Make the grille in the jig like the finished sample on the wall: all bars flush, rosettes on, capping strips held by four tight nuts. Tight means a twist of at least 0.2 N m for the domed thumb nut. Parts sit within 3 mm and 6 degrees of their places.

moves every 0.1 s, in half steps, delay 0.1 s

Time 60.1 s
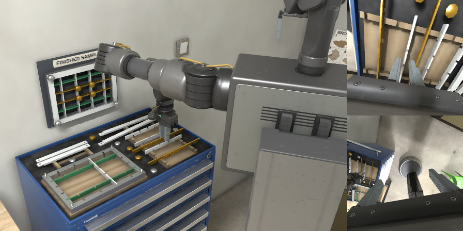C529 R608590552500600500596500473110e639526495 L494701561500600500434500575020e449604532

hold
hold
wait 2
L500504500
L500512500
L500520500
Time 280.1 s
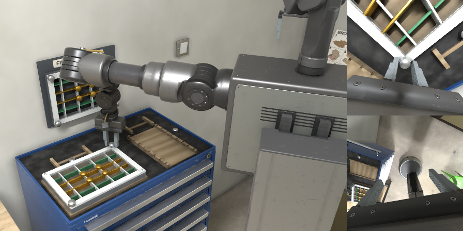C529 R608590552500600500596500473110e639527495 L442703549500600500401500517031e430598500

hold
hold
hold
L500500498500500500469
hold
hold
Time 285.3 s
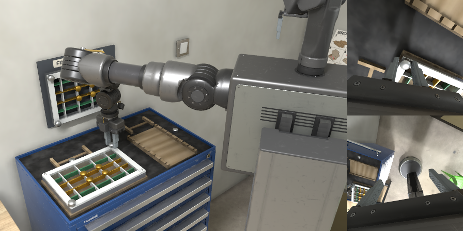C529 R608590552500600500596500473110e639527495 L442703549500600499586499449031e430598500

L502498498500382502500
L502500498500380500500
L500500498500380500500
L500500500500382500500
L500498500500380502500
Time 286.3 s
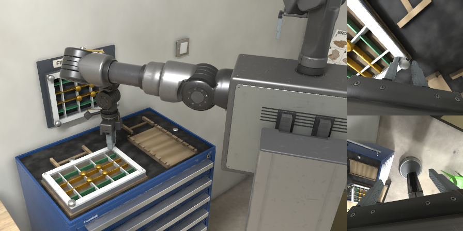C529 R608590552500600500596500473110e639527495 L442703549500600500506500600031e430598500

L500500500500380500500
L500500500500382500500
L500500498500380500500
L502498498500380500500
L500498498500380500500
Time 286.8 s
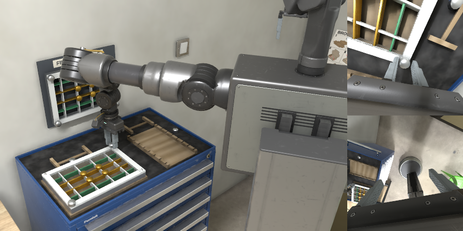C529 R608590552500600500596500473110e639527495 L442703549500600500419500558031e430598500

L500500500500384500500
L500500500500418500500
L500500500500462500500
hold
hold
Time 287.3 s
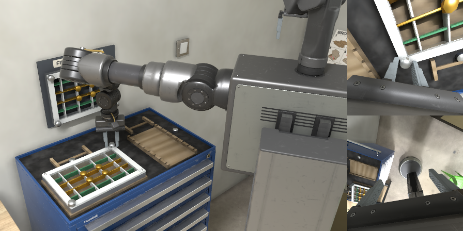C529 R608590552500600500596500473110e639527495 L442703549500600500401500484031e430598500

hold
L502500500500500500469
hold
hold
hold
L500500500500516500500
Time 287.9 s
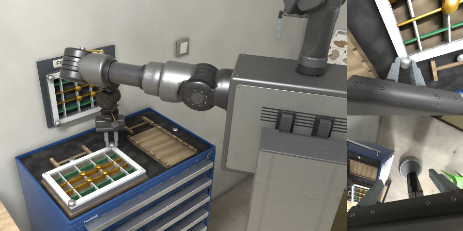C529 R608590552500600500596500473110e639527495 L442703549500600500401500484024e430598500

L500500500500556500500
L500500500500594500500
L500500500500612500500
L500500500500614500500
L500500500500616500500
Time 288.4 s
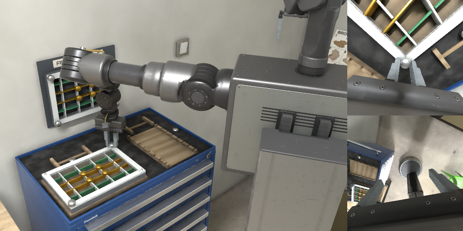C529 R608590552500600500596500473110e639527495 L442703549500600500407500536023e430598500

L498498500500616500500
L498498500500616500500
L498498500500616500500
L498498502500616500500
L498498502500618500500
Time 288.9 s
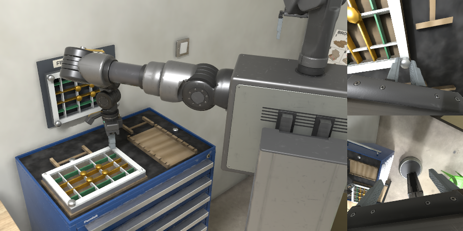C529 R608590552500600500596500473110e639527495 L442703548501600500469500595023e430598500

L498498502500616500500
L498498504500614500500
L498498504500616500500
L498498504502614500500
L498498504502616500500
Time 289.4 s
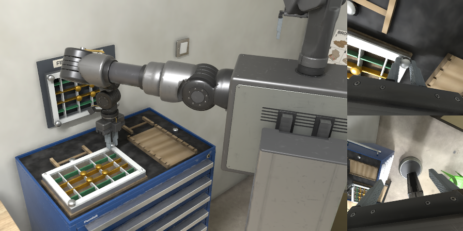C529 R608590552500600500596500473110e639527495 L442703548501600499570500571023e430598500

L498498504502606500500
L500498506502582500500
L500498506502558500500
L500498506502546500500
L500498506502542498500
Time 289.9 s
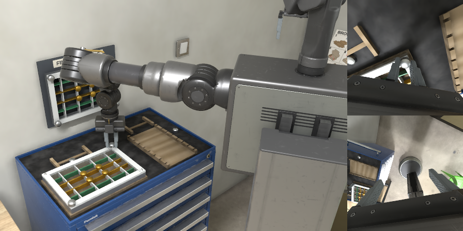C529 R608590552500600500596500473110e639527495 L442703548500600499600500500023e430598500

L500498506502544498500
L502498506502544500500
L502498504500544500500
L502498504500544500500
L502498504500544498500
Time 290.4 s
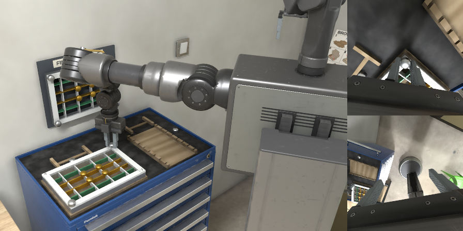C529 R608590552500600500596500473110e639527495 L442703548500600499593500464023e430598500

L502498504502538498500
L502498504502530500500
L502498504502522500500
L502498504500516500500
L502498504500516498500
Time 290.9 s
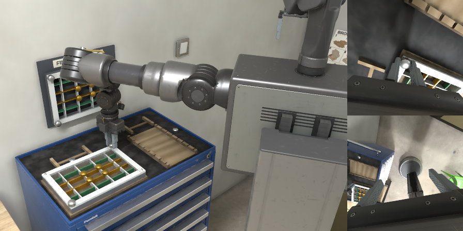C529 R608590552500600500596500473110e639527495 L442703548500600499580500440023e430598500

L502498502500516498500
L500498502502516500500
L500498502502516500500
L500500500500498500500
hold
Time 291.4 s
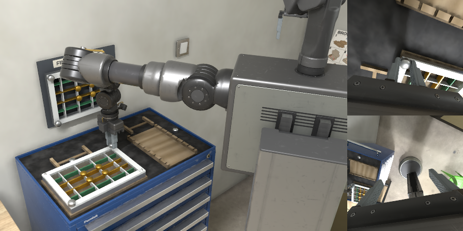C529 R608590552500600500596500473110e639527495 L442703548500600500571500429024e430598500

hold
hold
hold
L500500500500500500510
hold
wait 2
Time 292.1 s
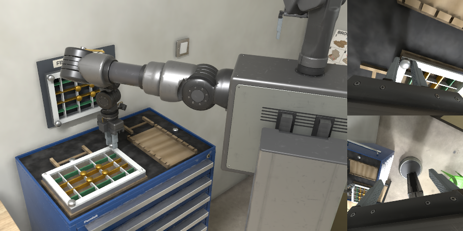C529 R608590552500600500596500473110e639527495 L442703548500600499573499431034e430598500

hold
L502492500
L502482498
L496470498500496500500
L490466496500492500500
L482464493500486500500
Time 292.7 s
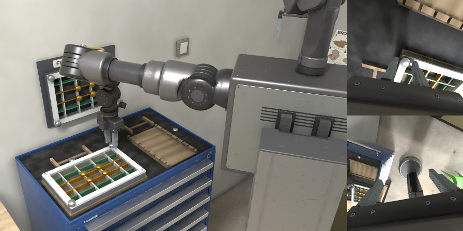C529 R608590552500600500596500473110e639527495 L441700548500600499573499432033e430595500

L474466489500480500500
L465472487500472500500
L459482482500466500500
L455492480500462500500
L453498480500460500500
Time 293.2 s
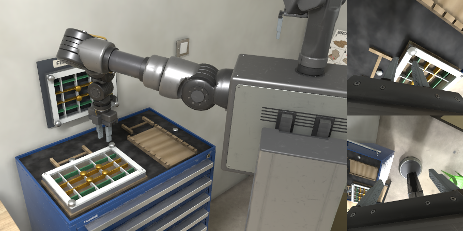C529 R608590552500600500596500473110e639527495 L435693546500600499585500447033e431584498

L453500482500458500500
L453500482500458500500
L453498482500458500500
L453498480500460500500
L455500480500460500500
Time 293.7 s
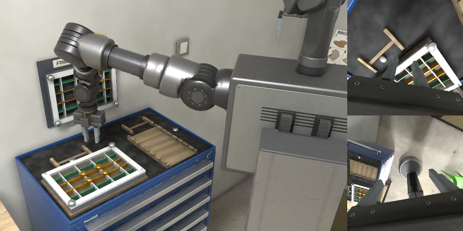C529 R608590552500600500596500473110e639527495 L424693541501600499597499477033e431580496

L455500482500458502500
L455500482500458502500
L455502482502458500500
L459508482500460500500
L465516485500460500500
